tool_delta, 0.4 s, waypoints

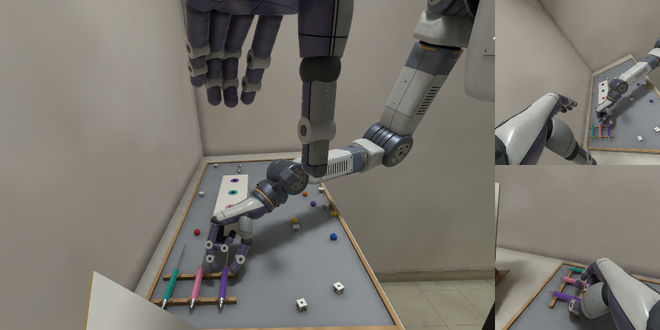R -68 354 360, -20 76 -62, -97 -24 2, 12, tips 15 27 125, 15 66 125, 6 44 74, -10 40 66, -22 39 60. L 16 45 198, -11 97 23, 39 26 -88, 96, tips 15 12 123, 21 -106 124, 4 -106 125, -13 -107 122, -28 -104 102. Base. Camera 408, -3 39 92, 100 7 0

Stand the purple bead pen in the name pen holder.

R488495517499500501491t500506500i500495500m500500500r500501499l500500500 L500500500 B500500500
